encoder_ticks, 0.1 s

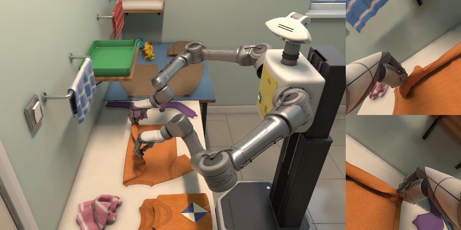R joints 67 50 -72 95 -155 59 -102, 739 -152 47, 32 0 -95, 95 1 32, 0, tips 19 54 130, 29 58 135, 5 58 136, -11 52 131. L joints 64 52 -85 118 10 -78 101, 675 139 87, 33 2 -94, -94 -6 -33, 0, tips 20 -59 129, 23 -65 137, 6 -49 130, -11 -54 131. Torso joints 655. Base. Camera 537 1149 984, 0 -82 -57, -100 0 -1
2811,2615,1229,3134,286,2722,891,0,19,54,130,29,58,135,5,58,136,-11,52,131,2771,2637,1085,3389,2162,1165,3194,0,20,-59,129,23,-65,137,6,-49,130,-11,-54,131,655,0,0,2048

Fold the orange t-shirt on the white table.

2805,2612,1227,3135,278,2722,896,0,21,78,117,20,37,125,6,47,129,-11,53,131,2739,2626,1074,3395,2101,1139,3221,0,22,-78,116,21,-38,125,6,-49,130,-11,-54,131,655,0,0,2048
